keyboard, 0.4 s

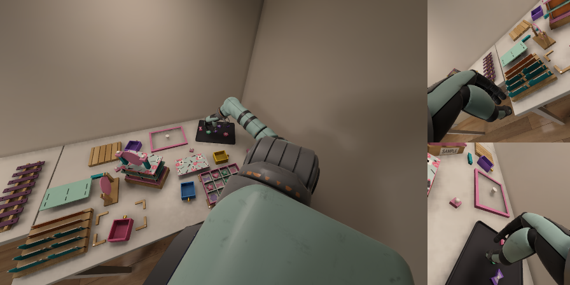R 9 556 590, 0 100 -1, -95 0 31, 9, tips 13 24 105, 13 54 105, 5 37 62. L -466 442 -76, 0 100 0, 59 0 -80, 14, tips 13 -26 105, 17 -52 106, 3 -52 106. Base. Head -59 46. Camera 637, 4 75 66, 100 -5 0

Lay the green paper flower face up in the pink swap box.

R> a8 f6 w40 e16
